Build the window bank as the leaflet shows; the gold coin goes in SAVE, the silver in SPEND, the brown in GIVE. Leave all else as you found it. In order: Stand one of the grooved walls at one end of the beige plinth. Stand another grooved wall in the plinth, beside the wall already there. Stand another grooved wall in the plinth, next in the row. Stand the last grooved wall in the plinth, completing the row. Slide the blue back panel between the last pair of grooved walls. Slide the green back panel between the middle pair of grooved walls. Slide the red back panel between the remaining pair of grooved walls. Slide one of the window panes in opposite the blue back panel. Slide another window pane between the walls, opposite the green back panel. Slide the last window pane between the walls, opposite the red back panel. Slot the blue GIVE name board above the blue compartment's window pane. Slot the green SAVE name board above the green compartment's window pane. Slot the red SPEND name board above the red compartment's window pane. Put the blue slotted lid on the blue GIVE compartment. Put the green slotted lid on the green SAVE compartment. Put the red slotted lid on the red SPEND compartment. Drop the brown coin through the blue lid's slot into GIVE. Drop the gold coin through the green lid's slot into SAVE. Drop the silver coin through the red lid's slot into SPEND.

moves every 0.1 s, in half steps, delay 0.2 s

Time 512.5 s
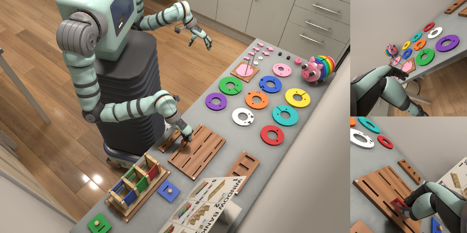C555 R504734387500600500577500437000t513531604i518544606m504545605e413708402 L525721511500600500404500528081t513510603i518411604m503410605e445710547

R421454445498500500500
R419462445498500500500
R416472446499500498500
R416482446
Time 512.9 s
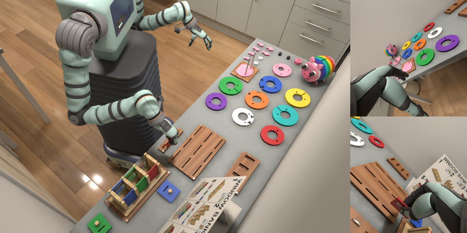C555 R488722376502600499577498437000t513531604i518544606m504545605e400704397 L525721511500600500404500528081t513510603i518411604m503410605e445710547

R420488447498500500500
R431494454
R445498464498502500500
R464502477
